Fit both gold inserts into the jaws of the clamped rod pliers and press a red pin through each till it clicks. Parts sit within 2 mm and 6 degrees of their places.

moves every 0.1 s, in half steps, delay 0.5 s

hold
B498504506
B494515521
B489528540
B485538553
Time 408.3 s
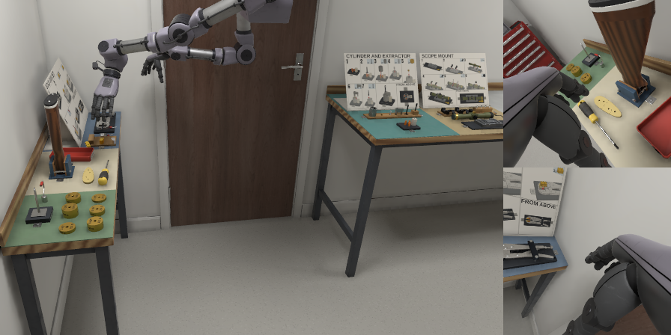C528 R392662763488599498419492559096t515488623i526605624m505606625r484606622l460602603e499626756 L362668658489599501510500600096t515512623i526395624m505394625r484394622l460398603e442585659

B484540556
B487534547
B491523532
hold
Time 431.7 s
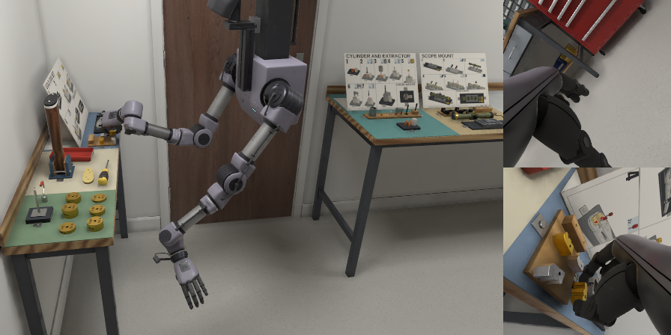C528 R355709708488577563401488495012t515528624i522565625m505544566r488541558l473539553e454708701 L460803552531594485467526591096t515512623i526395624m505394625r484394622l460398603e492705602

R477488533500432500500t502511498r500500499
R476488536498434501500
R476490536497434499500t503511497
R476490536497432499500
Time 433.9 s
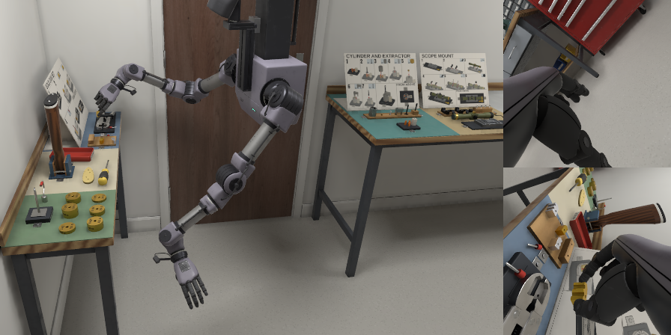C528 R336696729438577485509488401012t514528624i522565626m505544563r488543556l472540551e437684775 L460803552531594485467526591096t515512623i526395624m505394625r484394622l460398603e492705602

hold
hold
hold
R504504500497502499500
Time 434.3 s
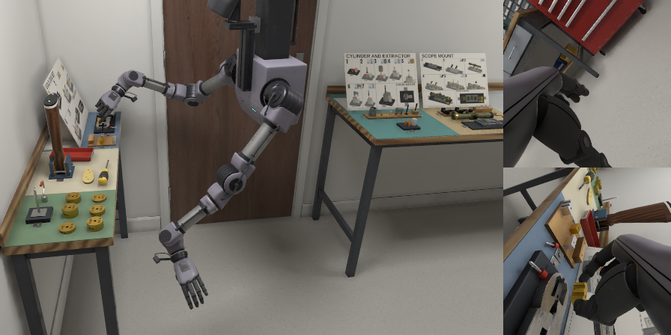C528 R336706729438577485509488401012t514528624i522565626m505544563r488543556l472540551e439687774 L460803552531594484467526591096t515512623i526395624m505394625r484394622l460398603e492705602

R504510500496504497500
R504512500
R502508499499502498500
R500506500
hold
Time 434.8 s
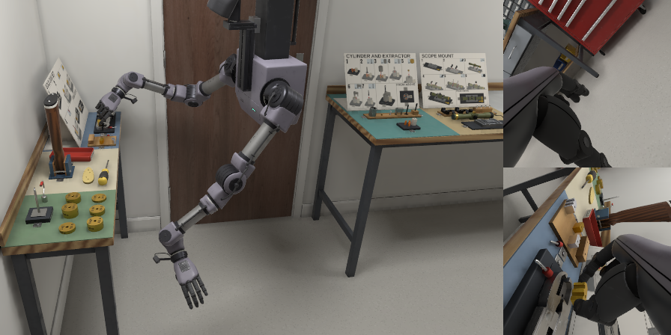C528 R336707729438577485509488401012t514528624i522565626m505544563r488543556l472540551e439687774 L460803552531594485467526591096t515512623i526395624m505394625r484394622l460398603e492705602

R500506500
hold
R500504500
hold
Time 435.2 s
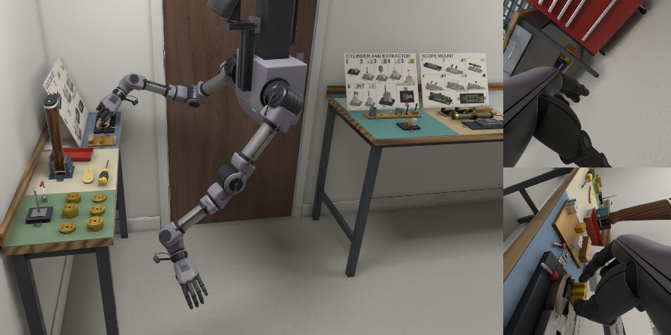C528 R337709729438577485507486401012t514528624i522565626m505544563r488543556l472540551e440688775 L460803552531594485467526591096t515512623i526395624m505394625r484394622l460398603e492705602

hold
hold
R500502500
R500504500
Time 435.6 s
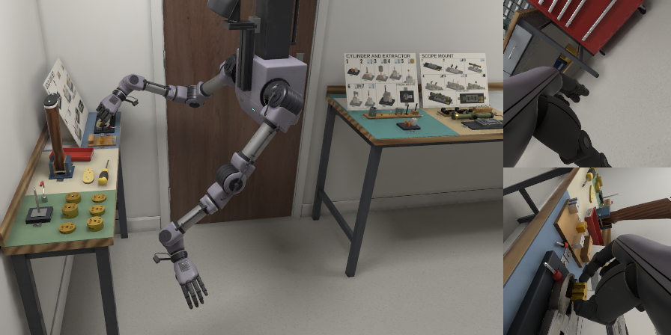C528 R337710729439577485506486401012t514528624i522565626m505544563r488543556l472540551e440688774 L460803552531594485467526591096t515512623i526395624m505394625r484394622l460398603e492705602

R499506498
hold
hold
R500506500
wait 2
R500506500500500500500t502505499i500494498
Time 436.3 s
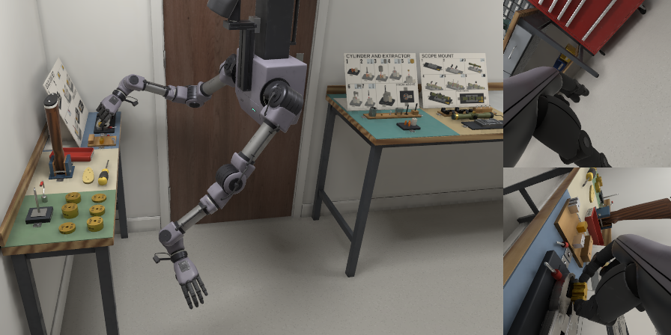C528 R337710729438577485506486401012t514528624i522565625m505544563r488543556l472540551e440688774 L460803552531594485467526591096t515512623i526395624m505394625r484394622l460398603e492705602

Rt500499500i500499500
Ri500501500
hold
Rt501499500i500501500
Rt501498500i500501500
Rt501494501i500504500
Rt502493501
Rt502493501i500502500
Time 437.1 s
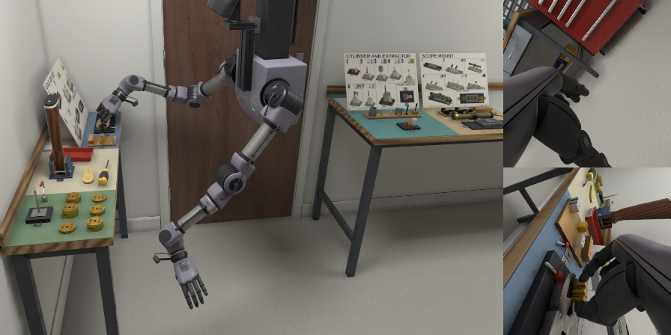C528 R337710729438577485507486401013t513528624i522567626m505544563r488543556l472540551e440689774 L460803552531594485467526591096t515512623i526395624m505394625r484394622l460398603e492705602

Rt502493501
Rt503493501
hold
R501494502
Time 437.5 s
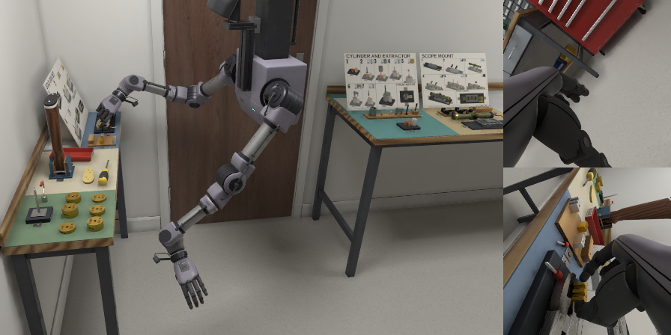C528 R337710729438577485507486401015t512527624i522569626m505544563r488543556l472540551e440689774 L460803552531594485467526591096t515512623i526395624m505394625r484394622l460398603e492705602

R502474499
R508462477499502503500t503496500
R517466439500504504500t500501500m500499503r500499503l500499502
R528480404499506507500t499503500m500500506r500498506l500499504
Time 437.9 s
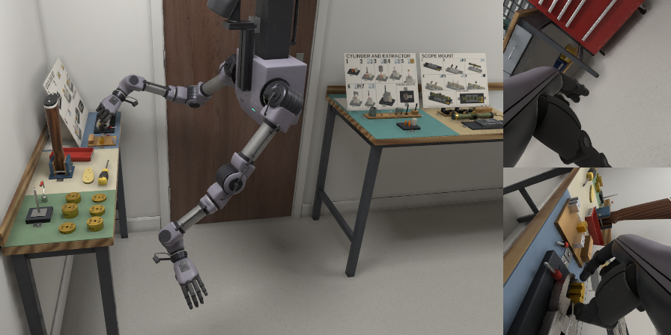C528 R336710729438577485507486401019t513524624i523570626m505544563r488543556l472540551e440689774 L460803552531594484467526591096t515512623i526395624m505394625r484394622l460398603e492705602

R535488382500508509500m500500506r500497507l500499504
R535494384500508509500m500500506r500499505l500499504
R531494400500508509500t500501500m500500505r500500504l500499504
R522494422499506507500m500500504r500500503l500499503
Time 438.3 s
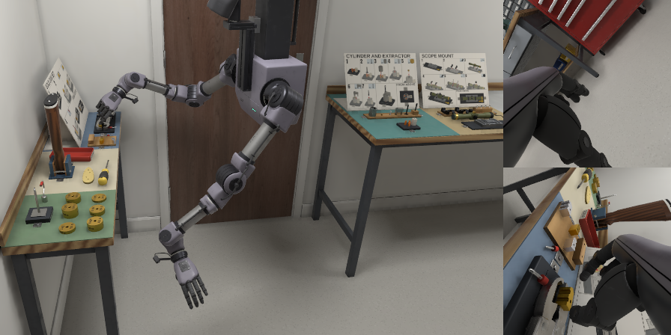C528 R337705726437577486506486401024t516519624i523570626m505544563r488543556l472540551e440688775 L459803552531594485467526591096t515512623i526395624m505394625r484394622l460398603e492705602

R517496446500504504500m500500503l500499502
R509498466l500499501
R504500486
hold
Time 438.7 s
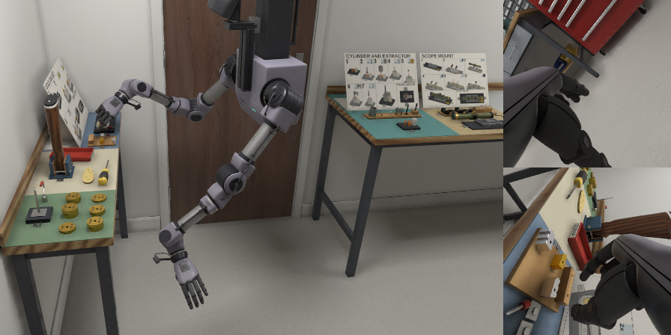C528 R344703703432573489501487401021t515522625i523570626m505544571r489540563l473539556e443700759 L460803552531594484467526591096t515512623i526395624m505394625r484394622l460398603e492705602

hold
hold
hold
R499518498501502502500
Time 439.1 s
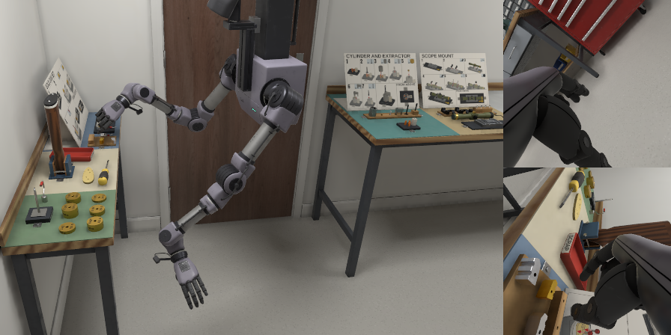C528 R347702693430571491499487401020t515522625i523570626m505544574r489540566l473538559e445707745 L460803552531594484467526591096t515512623i526395624m505394625r484394622l460398603e492705602

R499536498
R502546499
R502542499
R500534500
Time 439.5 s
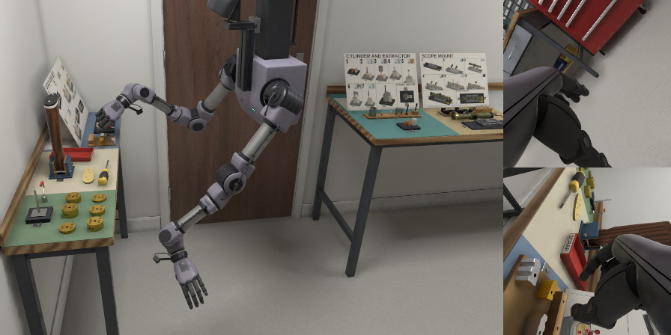C528 R347702693430571491499487401020t515522625i523570626m505544574r489540566l473537559e445707744 L460803552531594485467526591096t515512623i526395624m505394625r484394622l460398603e492705602

R500528500
R500514500
hold
R500500500
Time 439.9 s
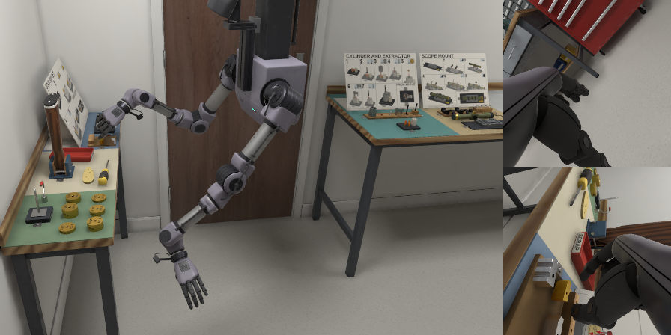C528 R347709693430571492498487401020t515522625i523570626m505544574r489540566l473537559e448709743 L460803552531594484467526591096t515512623i526395624m505394625r484394622l460398603e492705602

hold
Rt500502500i500498500
Rt500505500i499495500
Rt500505500i499494500
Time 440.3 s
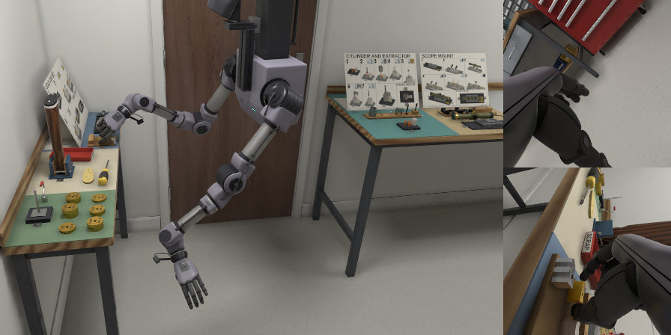C528 R347713693429570492498487401020t515522625i523570626m505544574r489540566l473537559e450710743 L460803552531594485467526591096t515512623i526395624m505394625r484394622l460398603e492705602

Rt500505500i499494500
Rt500502499i500497499
Rt501506498i500494498m500500499r500500499l500500499
Rt501511497i499490496m500500497r500500497l500500497
Ri499490497
Rm500500497r500500497
Rt502511498m500500497r500500497l500500498
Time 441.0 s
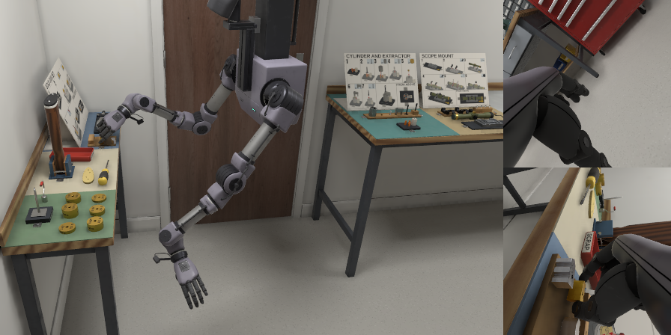C528 R347713693429570492499487401015t515525625i522566626m505544574r489540566l473537559e450710743 L460803552531594485467526591096t515512623i526395624m505394625r484394622l460398603e492705602

Rm500500497l500500498
Ri499490497m500500497r500500497l500500498
Ri499489497m500500497r500501497l500501498
R500498500m500500497l500501498
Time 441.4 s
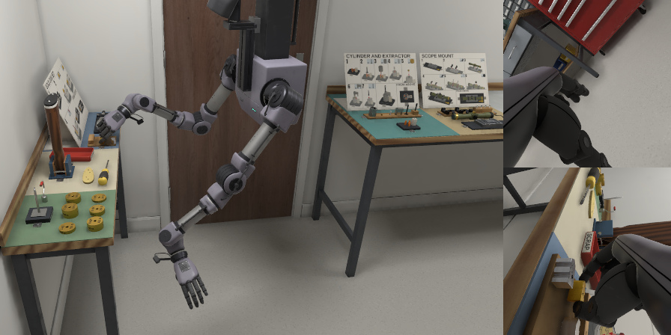C528 R347713693430570492499487401013t514526624i522565625m505544572r489540563l473537557e450710743 L460803552531594485467526591096t515512623i526395624m505394625r484394622l460398603e492705602

R500482500m500500497r500501498l500501498
R500464504
R495454525500498500500t503511498m500501498r500501498l500501499
R487458552500496500500
R481474583500492500500
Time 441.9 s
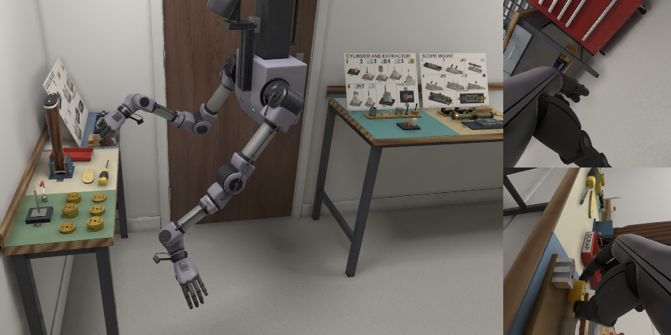C528 R347713693429570492499487401013t514527624i522565625m505544567r488541559l473538554e450710743 L460803552531594485467526591096t515512623i526395624m505394625r484394622l460398603e492705602

R479488604500490500500t502511497m500500499r500501499l500501499
R479496613499490498500
R479496606499490498500
R480500594500490500500
